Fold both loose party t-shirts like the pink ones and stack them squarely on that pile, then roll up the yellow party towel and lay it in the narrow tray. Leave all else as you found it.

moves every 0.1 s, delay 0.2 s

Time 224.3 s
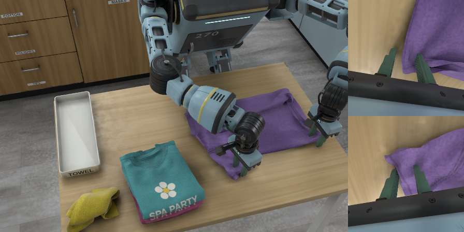C548 R555759424500600501449499586030e494697471 L626759456500600501467499595039e660684522

R500503499500500500500
hold
R500503500500500500494 L500503500499500500494
R499503501 L500503501
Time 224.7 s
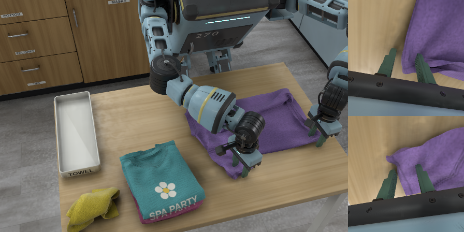C548 R555759424500600500449500586039e494697471 L626759456500600501467499595039e660684522

R499503501500500500490 L500503501500500500491
R499503501500500500490 L500503501
R499503501500500500495 L500503502500501499490
R498503502 L499503503499501499490
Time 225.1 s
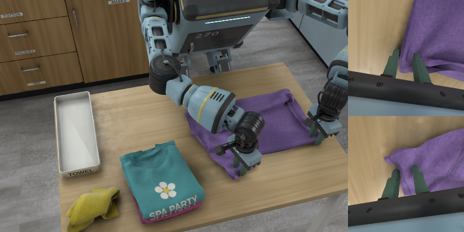C548 R554759424500600500449500586023e494697471 L626759456500600501467499595026e660683522

R498503503500500500493 L499503503499500500495
R498503503 L499503504
R498503503500500500496 L499503503500500500496
R497503504 L499503504
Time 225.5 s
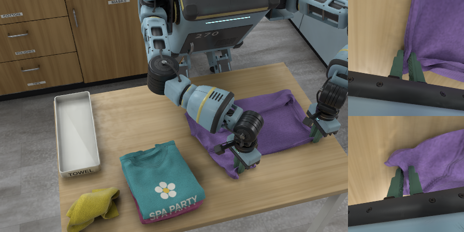C548 R554759425500600500449500586011e492697471 L625759458500600500468500595012e661683523

R497503503 L499503504500500500495
R498503503 L499503504
R498503503 L499503503
L499503503
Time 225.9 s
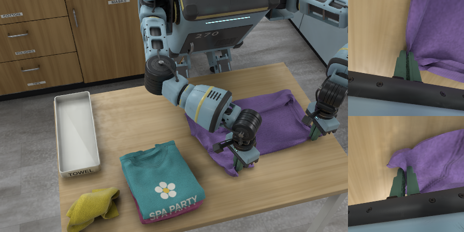C548 R553759426500600500449500586006e490697470 L625759459500600500468500595003e662683523

hold
hold
hold
hold
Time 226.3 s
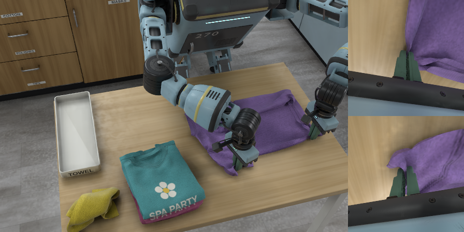C548 R553759427500600500449500586006e489697470 L624759460500600499468501595003e662683524

R500500498 L500501501
R501497495 L500500501
R502494493500500500495 L500499500
R502491493 L500498500
R501488497499501500500 L500496501
R499485502498503500500 L500494502498501499500e502493502
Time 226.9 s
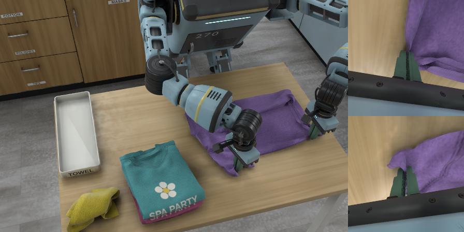C548 R553758425500600500449500586004e491696470 L624759460500600500468500595003e662683524

R498483505498503499500 L499493502497501499500e503492504
R498481507498503499500 L499493503497501499500
R498481510498503499500 L500492504497501499500
R497480513498504499500 L500492505497502499500
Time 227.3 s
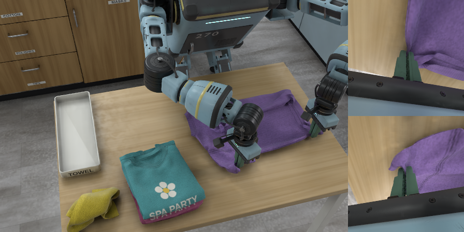C548 R553750426501600497452503587004e488691470 L624756460501600497468503595003e663680525

R497478515497504498500e482485500 L499491506497502499500
R496479517497504498500 L498491507497501499500
R495480520497504498500 L498491508496501499500
R495480522497505498500 L498491508496502499500
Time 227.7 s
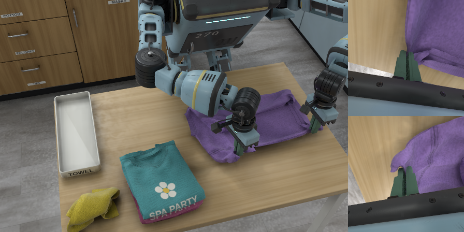C548 R552741432503600493457508590004e480686470 L624752463503600492471508595003e666678529

R494483525497505499500 L498493510496502498500e505490509
R494484527497505498500 L498494511496502498500
R494487529497505498500 L498494511496501499500
R493490530497505498500e484491504 L498495511496501499500
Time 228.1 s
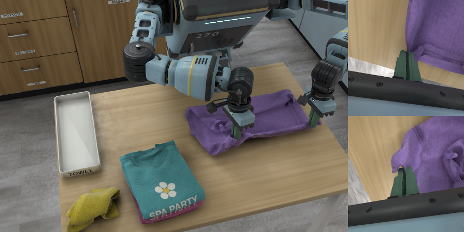C548 R550734440505599488463513592004e474683471 L623749466504599486473514595003e668675532

R493495531497505499500e485491504 L498498512496502499500
R493499531497505498500e488495503 L497500512496502498500
R493503531497505498500e490497503 L498501512496502498500
R493505531497505498500e492500502 L498501511495502499500
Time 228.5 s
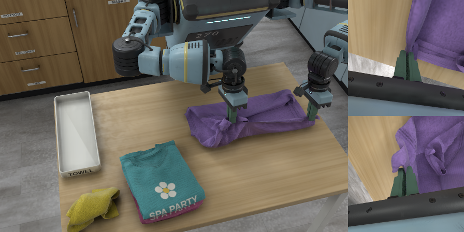C548 R547730453507598482470519593004e467679473 L622747471506598480476521595003e670673536

R493509530497505498500e492504501 L498504512495502499500
R494511528497505498500e497502501 L498503511496501498500
R494516525497505499500 L498506510496501498500
R495517523497505499500 L498506509496502499500
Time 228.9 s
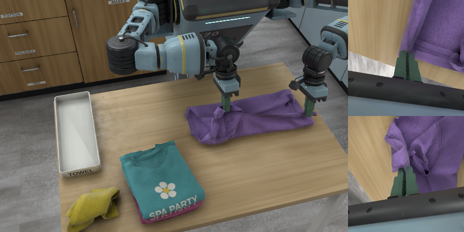C548 R544732467508597476478525594004e463679473 L621748476507596473479528594003e673673539

R496518521497504498500 L498507508496502499500
R496519519497504498500 L498508507496501499500
R496520516498504498500 L499508506496501499500
R497519513498504499500 L499507505497501499500
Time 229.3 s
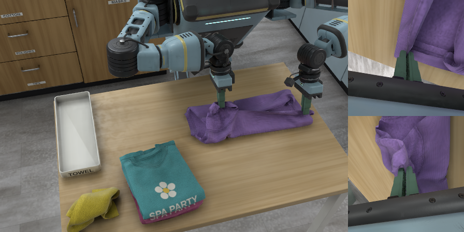C548 R542739477509595471485530594004e463682473 L620750480509594467482534592003e675675541

R498518510497504499500 L499507504497501499500
R498517508497503499500 L499506503497501499500
R498516507498503499500 L500506503497502499500
R499513505499502499500 L500505502
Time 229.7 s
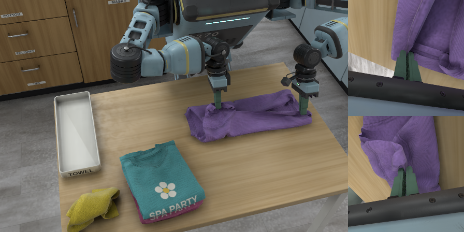C548 R540748483509594466492535593004e466688472 L620754483510592461484540590003e676677542

R500508503499501499500 L500503501
hold
hold
hold
